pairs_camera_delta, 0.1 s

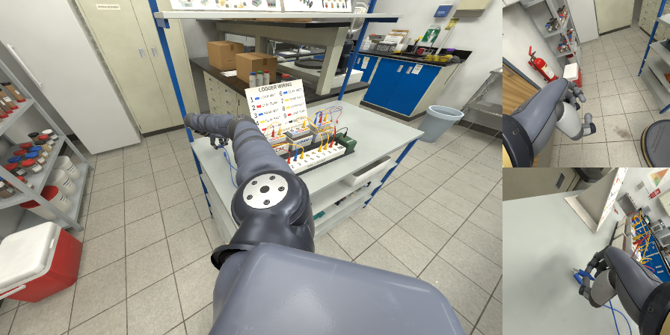R -155 -103 895, 11 76 64, 78 -46 42, 0, tips 17 36 105, 19 56 108, 6 45 63, -10 41 57, -22 41 52. L -507 420 21, 24 53 81, 72 47 -51, 14, tips 17 -27 107, 17 -68 108, 6 -43 74, -10 -41 66, -21 -39 60. Base. Head -76 42. Camera 570, 0 -74 -67

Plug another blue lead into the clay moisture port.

R: position x=+26 y=-14 z=-12 rotation rx=-2.5 ry=-0.8 rz=-8.1 grip=+1 thumb thumb_x=+3 thumb_y=+17 thumb_z=-10 index index_x=+4 index_y=-17 index_z=-11 middle middle_x=+0 middle_y=+0 middle_z=+0 ring ring_x=+0 ring_y=+0 ring_z=+0 little little_x=+0 little_y=+1 little_z=-1 | L: position x=+0 y=+0 z=+0 grip=+1 thumb thumb_x=+0 thumb_y=+0 thumb_z=+0 middle middle_x=+0 middle_y=+0 middle_z=+0 little little_x=+1 little_y=+0 little_z=+0 | base forward=+0 left=+0 turn_left=+0.0 | head pan=+0.1 tilt=+0.0
